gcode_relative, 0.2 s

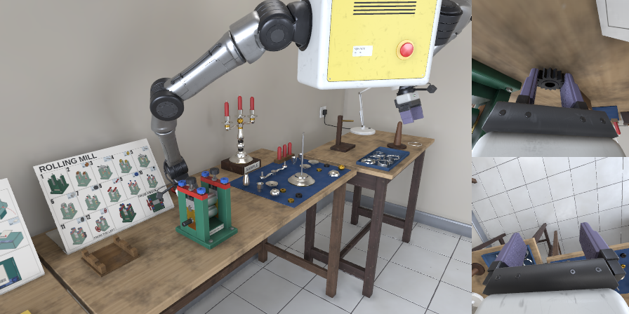R 327 -422 321, -31 -21 -93, -57 82 0, 94. L 310 480 20, -4 -30 -95, 99 -12 0, 41. Base. Camera -878 466 625, 94 -13 -32, -14 -99 -2

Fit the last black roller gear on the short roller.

T2 G91 G1 X-1.4 Y-3.9 Z16.7 A3.9 B3.4 C2.0 S30.6
